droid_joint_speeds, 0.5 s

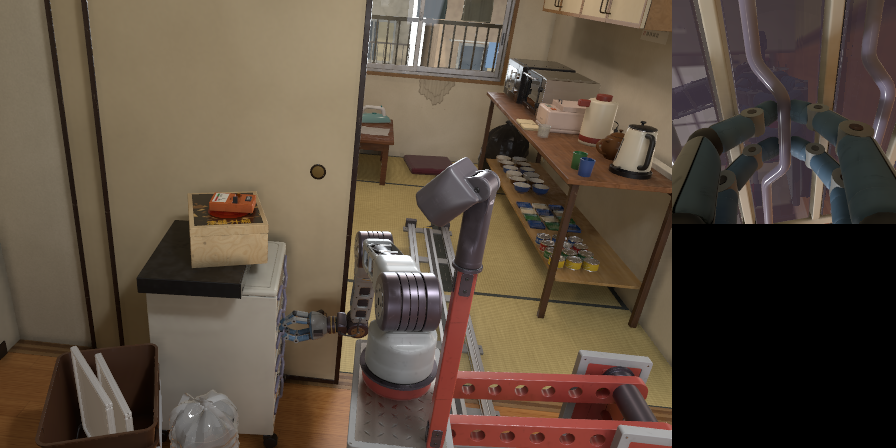R joints 80 97 68 93 81 15, 662 -527 374, 99 8 -14, -14 -1 -99, 3, tips 18 -10 145, 18 9 146, -18 9 146, -18 -10 146. Torso joints 168. Base. Camera 428 1014 1469, 5 -91 -41, -99 -8 7

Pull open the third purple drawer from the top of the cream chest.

[0.07, 0.00, 0.01, -0.07, 0.02, -0.01, 1.00, 0.000, 0.005, -0.003, 0.000, -0.008, -0.008, 0.000, -0.008, -0.008, 0.000, 0.006, -0.005, 0.000, 0.000, 0.000, 0.000]
